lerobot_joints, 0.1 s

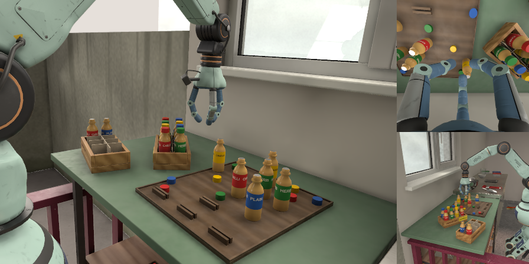R joints -8 29 84 -1 59 -48, 538 81 198, 0 1 -100, 55 83 1, 30, tips 0 -23 146, 19 11 147, -20 11 147. Torso joints 272. Base. Camera -105 -475 382, 71 65 -26, 68 -73 6
{"j1.pos": -8.3, "j2.pos": 28.6, "j3.pos": 84.4, "j4.pos": -0.8, "j5.pos": 58.8, "j6.pos": -47.8, "grip.pos": 21, "thumb_x.pos": 0.0, "thumb_y.pos": -23.1, "thumb_z.pos": 146.3, "index_x.pos": 19.5, "index_y.pos": 11.2, "index_z.pos": 146.8, "middle_x.pos": -19.7, "middle_y.pos": 11.4, "middle_z.pos": 146.6, "t1.pos": 271.8, "forward.pos": 0.0, "left.pos": 0.0, "turn_left.pos": 0.0}

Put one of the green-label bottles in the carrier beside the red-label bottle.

{"j1.pos": -2.9, "j2.pos": 29.6, "j3.pos": 82.6, "j4.pos": -0.5, "j5.pos": 59.7, "j6.pos": -58.4, "grip.pos": 21, "thumb_x.pos": 0.0, "thumb_y.pos": -23.1, "thumb_z.pos": 146.6, "index_x.pos": 19.9, "index_y.pos": 11.6, "index_z.pos": 146.7, "middle_x.pos": -19.7, "middle_y.pos": 11.4, "middle_z.pos": 146.1, "t1.pos": 271.8, "forward.pos": 0.1, "left.pos": 0.2, "turn_left.pos": 0.0}
